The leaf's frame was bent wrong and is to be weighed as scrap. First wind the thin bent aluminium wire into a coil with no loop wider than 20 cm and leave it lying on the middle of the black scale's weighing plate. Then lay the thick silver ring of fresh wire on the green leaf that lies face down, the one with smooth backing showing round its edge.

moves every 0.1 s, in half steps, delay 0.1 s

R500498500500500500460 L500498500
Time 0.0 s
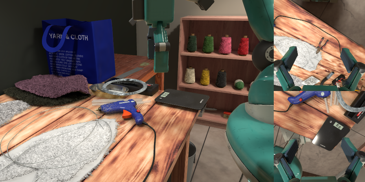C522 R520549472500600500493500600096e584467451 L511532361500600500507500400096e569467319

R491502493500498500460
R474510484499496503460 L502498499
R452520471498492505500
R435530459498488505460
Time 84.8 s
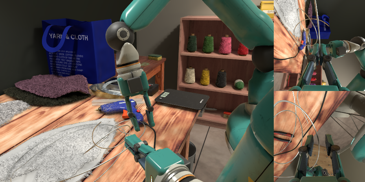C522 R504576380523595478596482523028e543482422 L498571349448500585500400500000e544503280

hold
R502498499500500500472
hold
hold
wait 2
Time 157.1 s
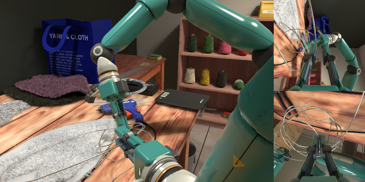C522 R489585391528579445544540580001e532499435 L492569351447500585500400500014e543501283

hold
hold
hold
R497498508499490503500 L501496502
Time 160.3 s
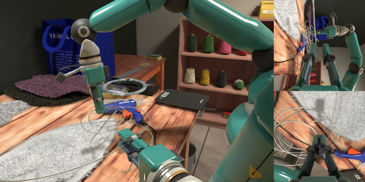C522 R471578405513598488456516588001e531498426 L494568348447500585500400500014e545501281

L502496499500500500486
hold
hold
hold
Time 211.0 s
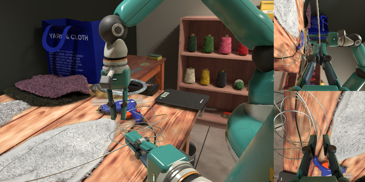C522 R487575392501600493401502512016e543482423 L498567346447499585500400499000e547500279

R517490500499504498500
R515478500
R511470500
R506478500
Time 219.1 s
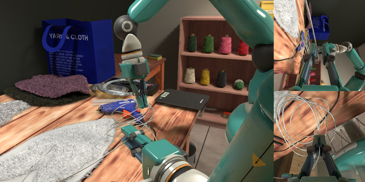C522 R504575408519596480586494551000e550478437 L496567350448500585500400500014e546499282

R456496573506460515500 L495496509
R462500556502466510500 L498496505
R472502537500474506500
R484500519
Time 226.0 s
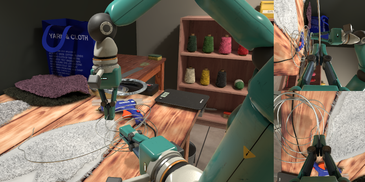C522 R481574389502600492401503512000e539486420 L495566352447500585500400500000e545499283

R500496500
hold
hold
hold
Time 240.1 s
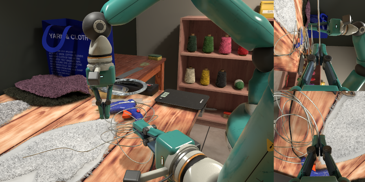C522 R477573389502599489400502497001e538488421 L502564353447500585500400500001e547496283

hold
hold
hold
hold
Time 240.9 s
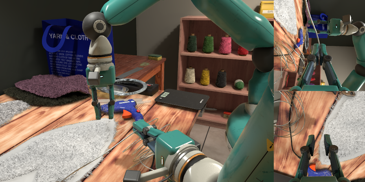C522 R477573389502599489400502497022e538488421 L502564353448500585500400500001e547496283

hold
hold
hold
hold
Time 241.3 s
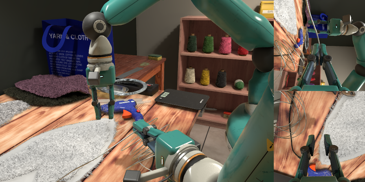C522 R477573389502599489400502497022e538488421 L502564353448500585500400500001e547496283

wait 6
R501496502500500500497
R495486509499502498500
R489474517499504498500
R482464524499510498500
R481458523499520498500
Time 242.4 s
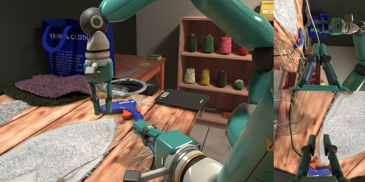C522 R475570392503599488400503499019e538488421 L502564353448500585500400500001e547496283

R501470508497550493500
R527486492492582486500
R539494485491596482500
R539494485492598480500
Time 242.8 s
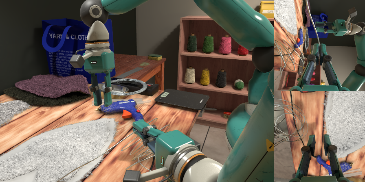C522 R477565392504598483411511543019e539486424 L502564353448500585500400500001e547496283

R538494483491596478500
R538494483491596476500
R539494485492596473500
R537494485493594471500
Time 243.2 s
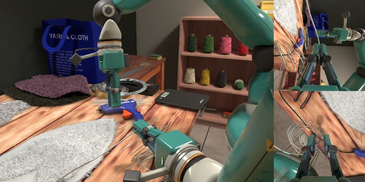C522 R485564389505596473466527590019e545481427 L502564353448500585500400500001e547496283

R537494484494594468500
R538494483493594466500
R538494483492592464500
R538494483494592462500
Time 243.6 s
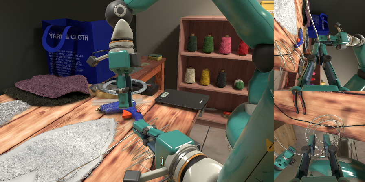C522 R492564386505594466531531590019e549477429 L502564353448500585500400500001e547496283

R537494484492592458500
R538494483492590458500
R540496482493588455500
R541500479495584455500
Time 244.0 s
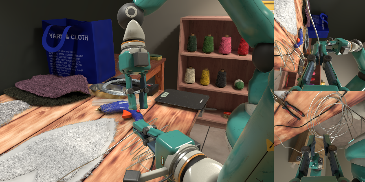C522 R501563382506590456588516545019e554474432 L502564353448500585500400500001e547496283

R544516474495566461500
R544528470496546474500
R535528473499524486500
R523522482
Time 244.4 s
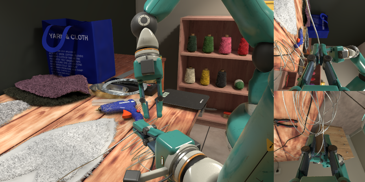C522 R511568375507586450599488493019e556472432 L502564353448500585500400500001e547496283

R512512491
hold
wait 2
R500498500500500500481
hold
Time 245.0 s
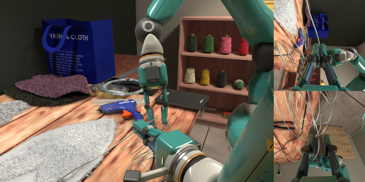C522 R513570374507586449599487492019e556473431 L502564353448500585500400500001e547496283

hold
hold
hold
hold
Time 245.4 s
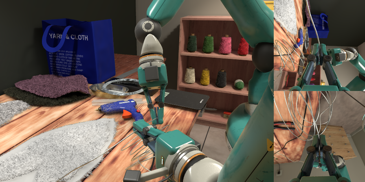C522 R513570374507586449599487492001e555473431 L502564353448500585500400500001e547496283

hold
hold
L500498500500500500513
hold
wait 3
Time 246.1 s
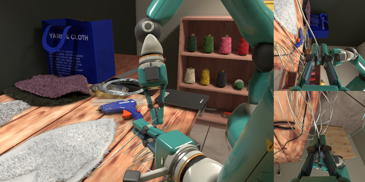C522 R513570374508586450599487492000e555473431 L502564353448500585500400500011e547496283

hold
hold
hold
hold
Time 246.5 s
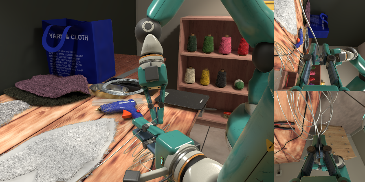C522 R513570374508586449599487492000e555473431 L502564353448500585500400500014e547496283

R508496514501492502500
R514494529503484503500 L500494500
R516490541509476505500 L498490501
R515484550516468507500 L494488502
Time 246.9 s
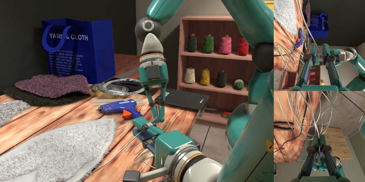C522 R514570376509586450599488496000e556472432 L502564353448500585500400500014e547496283

R508482548522464506500 L492488501
R500482545523466508500 L491488499
R494482545523466508500 L491488499
R487482548521466511500 L489486500
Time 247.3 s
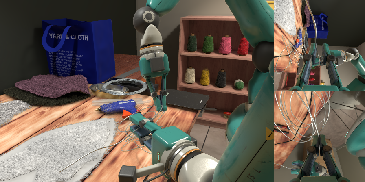C522 R516567387515593466597492521000e560471433 L500562353448500585500400500014e548494283

R475486553520464512500 L489486500
R471488557518464512500 L489488500
R479490556513464512500 L486492497
R496490549508466510500 L486494497
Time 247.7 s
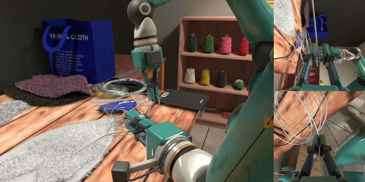C522 R511564399513598484589495546000e560470434 L498559353448500585500400500014e549493284

R528492538505480507500 L490494497
R555492526503496503500 L494496496
R554492517503504501500
R539494511502506499500 L500498500
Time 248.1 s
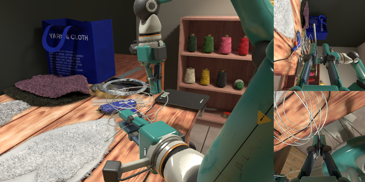C522 R516562408510599490581498559000e567468437 L495559352448500585500400500014e549493284

R519496505
R505498502 L500498500
hold
hold
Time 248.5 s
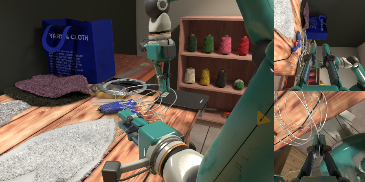C522 R521562409510599491582497557000e571466439 L495559352448500585500400500014e549493284

hold
hold
hold
hold
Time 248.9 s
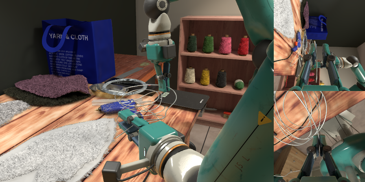C522 R521562409510599491582497557000e571466439 L495559352448500585500400500014e549493284

hold
hold
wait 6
L502498499
L509498494
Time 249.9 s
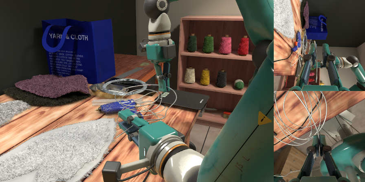C522 R521562409510599491582497557000e571466439 L495559352448500585500400500014e549493284

L515496490500498500500
L518496486
L518496486
L512498491
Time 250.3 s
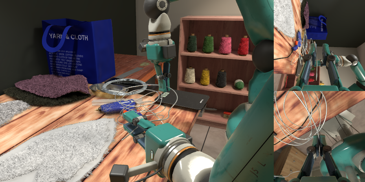C522 R521562409510599491582497557000e571466439 L498559350447500585500400500014e550492283

R502498499500502500500
hold
hold
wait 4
R501492502
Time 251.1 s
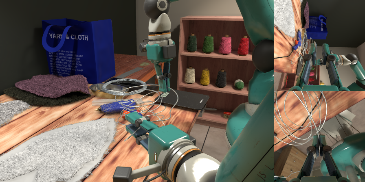C522 R521562409510599490583497556000e571466439 L499559349447500585500400500014e551492282

R501486502
R501484502
R502484499
hold
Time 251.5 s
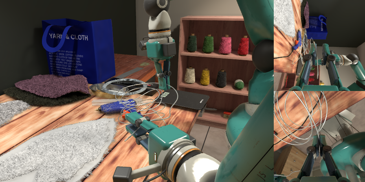C522 R521560409510599490583497556000e572466439 L499559349447500585500400500014e551492282

R500496500
hold
hold
hold
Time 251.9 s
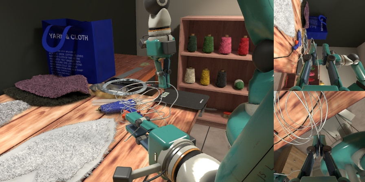C522 R521559409510599490583497556000e573466439 L499559349447500585500400500014e551492282

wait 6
L504494500
L510490503498502501500
L515488505
L517486506
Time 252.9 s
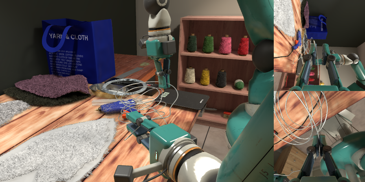C522 R521559409510599490583497556000e573466439 L500558349447500585500400501014e552491282

L515486505
L510490505
L505494502
hold
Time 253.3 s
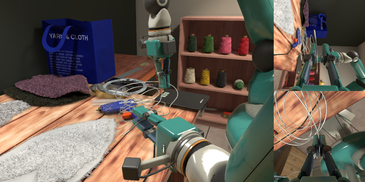C522 R521559409510599490583497556000e573466439 L503556350448501585500400501014e553489282

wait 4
L502498499500500500486
hold
hold
hold
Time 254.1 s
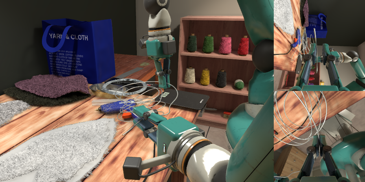C522 R521559409510599490583497556000e573466439 L503556350448501585500400501014e554489282

hold
hold
hold
hold
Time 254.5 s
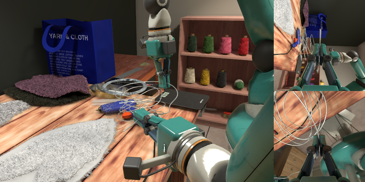C522 R521559409510599490583497556000e573466439 L503556350448500585500400501000e554489282

hold
R487500501500482500500
R470502499498462501500
R452504497496440501500
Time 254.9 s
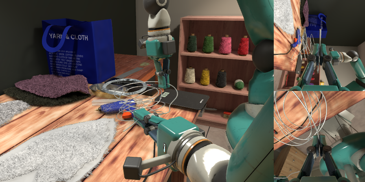C522 R520559409510599491582497558000e571466438 L503556350448500585500400501000e554489282

R440504496496424501500
R437506493499416503500
R437506486501414502500
R441506480501412502500
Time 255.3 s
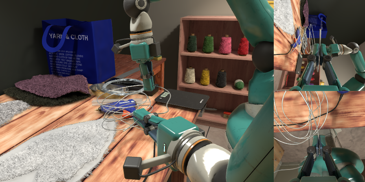C522 R507561408514599495538500593000e559471434 L503556350447501585500400501000e554489282

R444506477499412503500
R447506475499412503500
R450506470499412503500
R450506461499412503500
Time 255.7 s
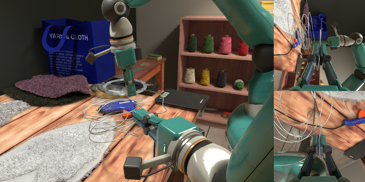C522 R496563404514599503482500598002e548478426 L503556350447501585500400501000e554489282

R451506452500412500500
R455508447502412499500
R461510440502412499500
R468508435502412499500
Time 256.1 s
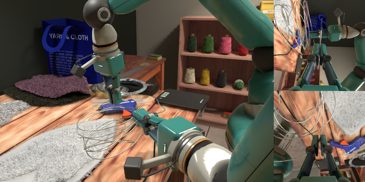C522 R485565394510599510426500567004e540485416 L503556350446501584500400501000e554489282

R474506433502412499500
R482504432498412501500
R491502433496412501500
R500498435496412500500
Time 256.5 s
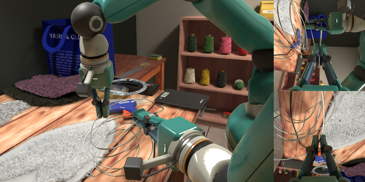C522 R477567378501599516400501500003e537490404 L503556350447501584500400501000e554489282

R506496438495412498500
R511494440495412498500
R517492444493412498500
R523488450488412496500
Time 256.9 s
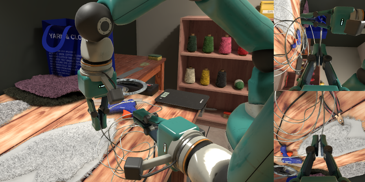C522 R478567366493599512416501446003e538489398 L503556350447500585500400501000e554489282

R528486457484414493500
R530484460484414491500
R527482466485416489500
R525484475490432487500
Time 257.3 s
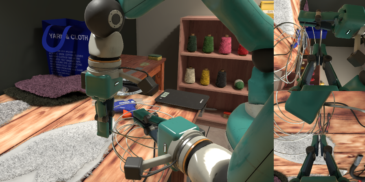C522 R483565354494600496472494404003e541486399 L503556350447501585500400501000e554489282

R518488486494450490500
R510492494498472494500
R504494499499488498500
hold
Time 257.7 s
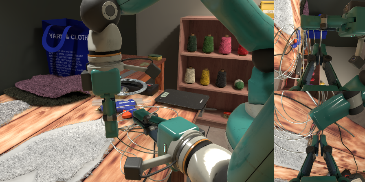C522 R487563350504599490508490401003e541487398 L503556350447501585500400501000e554489282

hold
hold
R503498501500496500500
hold
